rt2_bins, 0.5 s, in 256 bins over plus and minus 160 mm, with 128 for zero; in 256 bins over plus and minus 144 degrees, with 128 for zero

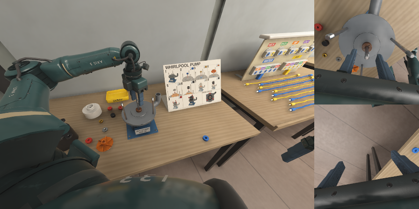R 383 -279 205, 0 0 -100, 0 100 0, 110. L 395 305 197, 0 1 -100, -27 -96 -1, 46. Base. Head 29 41. Camera 103 40 507, 66 36 -66, 48 -88 0

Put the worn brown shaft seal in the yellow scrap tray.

0 128 128 128 128 128 128 0 128 128 92 128 128 128 219 128 128 128 128 128
